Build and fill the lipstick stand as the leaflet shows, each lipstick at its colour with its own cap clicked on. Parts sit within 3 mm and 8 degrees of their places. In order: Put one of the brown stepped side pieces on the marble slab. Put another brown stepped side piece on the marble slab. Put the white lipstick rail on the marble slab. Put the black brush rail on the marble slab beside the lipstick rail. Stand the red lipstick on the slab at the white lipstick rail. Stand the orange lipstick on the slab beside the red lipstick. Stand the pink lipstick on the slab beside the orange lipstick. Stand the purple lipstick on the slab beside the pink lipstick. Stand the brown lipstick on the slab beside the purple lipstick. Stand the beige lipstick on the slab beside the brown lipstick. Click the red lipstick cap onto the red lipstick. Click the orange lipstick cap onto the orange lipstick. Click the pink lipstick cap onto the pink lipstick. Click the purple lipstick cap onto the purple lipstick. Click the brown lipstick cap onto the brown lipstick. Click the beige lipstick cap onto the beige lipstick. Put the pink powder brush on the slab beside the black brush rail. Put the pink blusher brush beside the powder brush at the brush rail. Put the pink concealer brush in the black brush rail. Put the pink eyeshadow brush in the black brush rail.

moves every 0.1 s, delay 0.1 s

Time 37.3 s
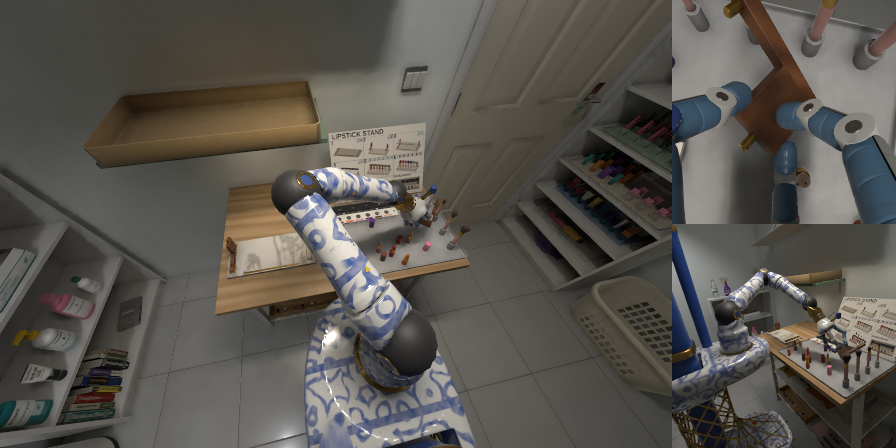C553 R587661378563575522495532405029t500468646i503501644m473517647e486577327 E489554

R496499505510508505500
R495499505510508505500
R495500504510509505500m503494498
R496500504510509505500
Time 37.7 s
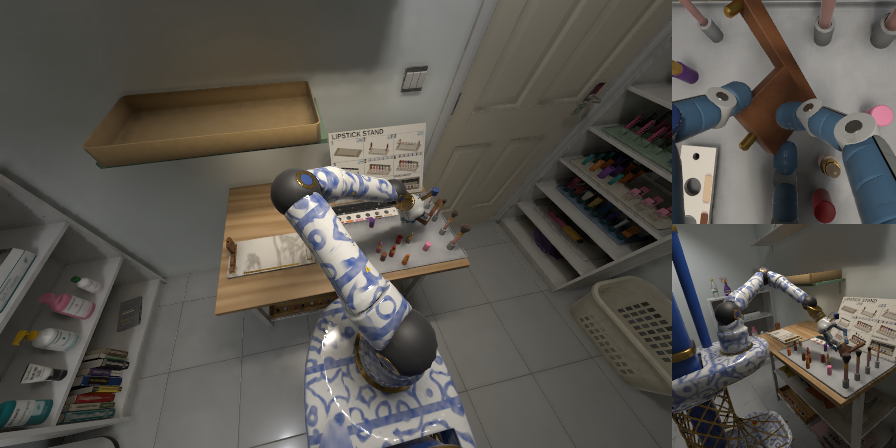C553 R585661380561576525480545413029t500468646i503501644m473517647e486576326 E489554

R496500505510509505500
R496500505510509505500
R496500504510509505500
R496501504510509506500
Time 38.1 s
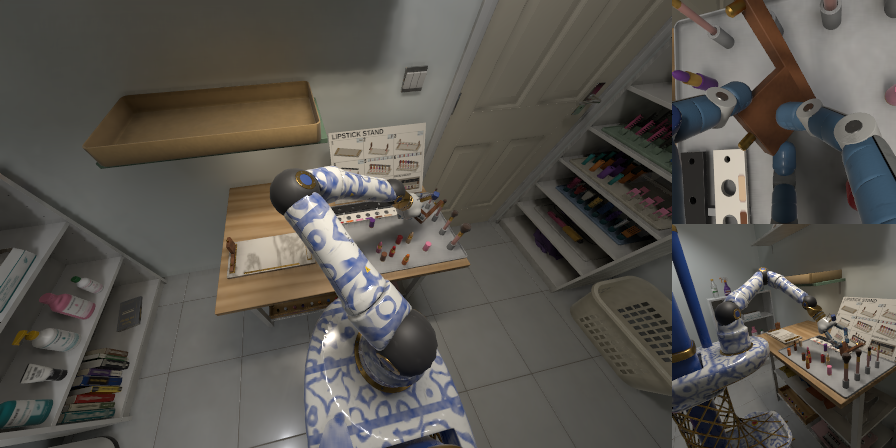C553 R583661382559576529465555424029t500468646i503501644m472516646e486576326 E489554

R495501504510509506500
R496501505510509506500
R496501505510509506500
R496501505509509506500
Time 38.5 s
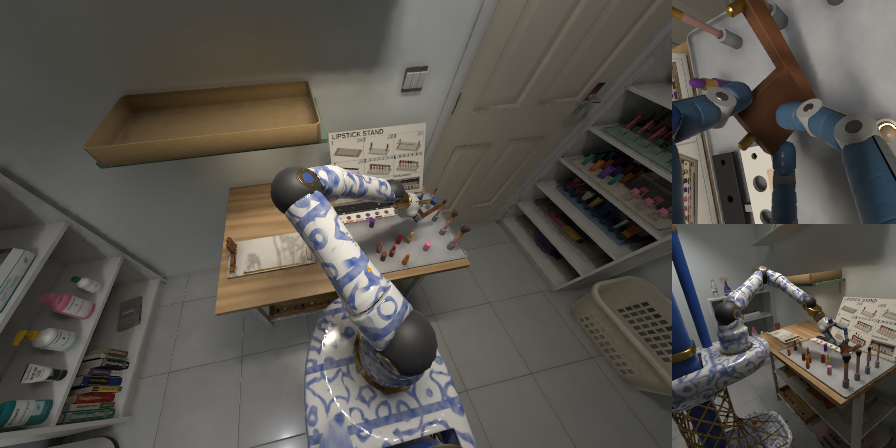C553 R581662384556576532450562439029t500468646i503501644m472516646e487574326 E489554

R496502504509508506500
R496502504509509506500
R497502504509509506500m504496499
R496503504509509506500i499500500m505495499e502499501
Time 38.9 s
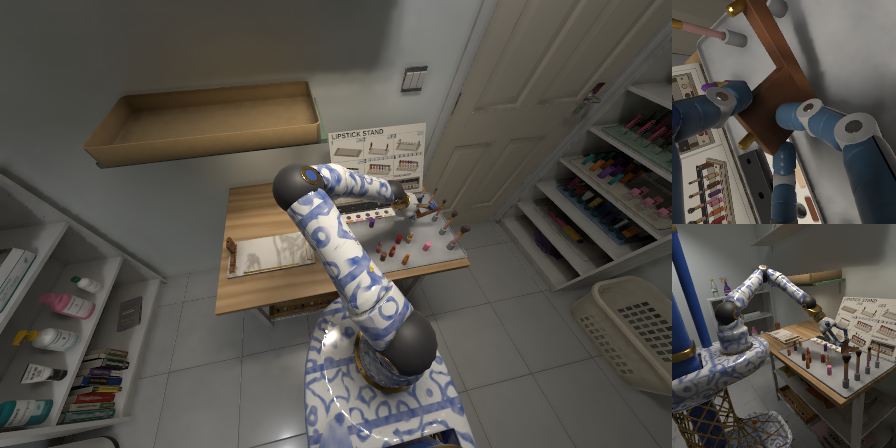C553 R580663386554576535438564455029t500468646i503501644m472516646e488572326 E489554

R497504503509509507500m504496499e502499501
R497504503509509507500
R497503504509509507500
R497504504509509507500e506494502
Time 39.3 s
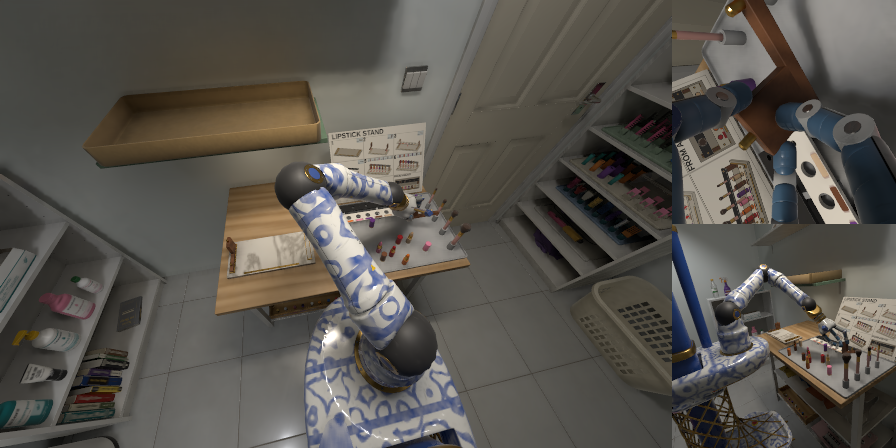C553 R578665388551577538426562474029t500468646i502501644m473517647e489572327 E489554

R497505503509509507500e509492502
R498505502509509507500e509493502
R498505502508508507500e507496502
R497505502508508508500e506497502
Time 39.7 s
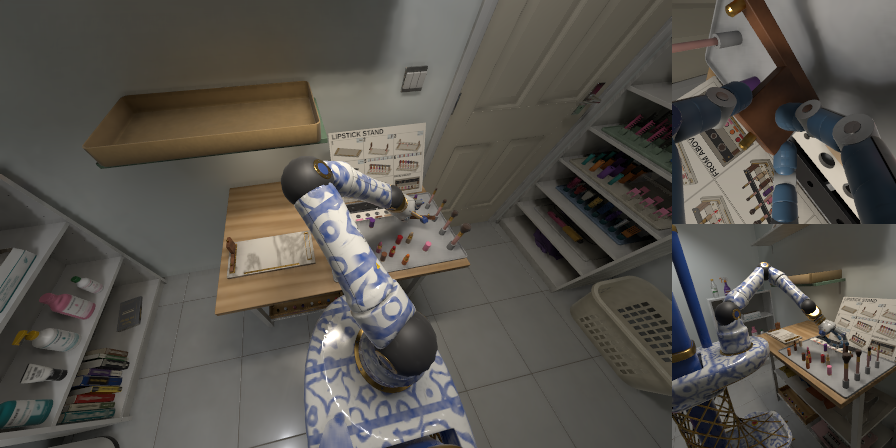C553 R577667389549576542418557492029t500468646i502501644m473517647e493569328 E489554

R498505502508509508500e506498503
R499506501508509508500e505499503
R499506501508509507500e505500503
R500506501508509507500
